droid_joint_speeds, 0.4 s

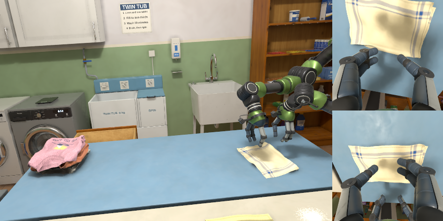R joints -17 53 38 40 -89 98, 700 38 959, -5 0 -100, 16 -99 0, 42, tips 0 -30 146, 12 29 147, -12 29 147. L joints -18 16 101 31 -90 122, 570 16 959, 16 2 -99, 16 -99 0, 42, tips 0 30 146, 12 -29 146, -12 -29 146. Torso joints 662. Base. Camera 1191 999 1458, -8 -95 -31, -99 10 -6

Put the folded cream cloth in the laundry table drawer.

[0.00, 0.01, -0.02, 0.00, 0.02, -0.01, 0.66, 0.000, 0.000, 0.000, 0.000, 0.000, 0.000, 0.000, 0.000, 0.000, 0.00, -0.01, 0.00, 0.00, 0.01, -0.01, 0.66, 0.000, 0.000, 0.000, 0.000, 0.000, 0.000, 0.000, 0.000, 0.000, -0.091, 0.000, 0.000, 0.000]
